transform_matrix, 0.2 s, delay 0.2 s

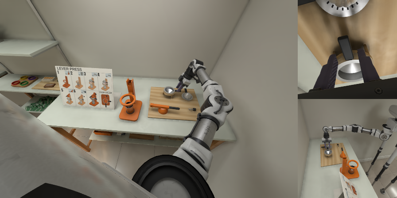R 899 96 83, -13 31 -94, -93 -37 1, 36. Camera 241 35 623, 61 30 -73, 45 -89 0
matrix: 0.342 -0.931 -0.130 0.899 -0.877 -0.366 0.312 0.096 -0.338 0.008 -0.941 0.083; gripper: 0.036

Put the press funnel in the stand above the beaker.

matrix: 0.346 -0.929 -0.130 0.897 -0.877 -0.369 0.308 0.098 -0.334 0.008 -0.943 0.061; gripper: 0.034
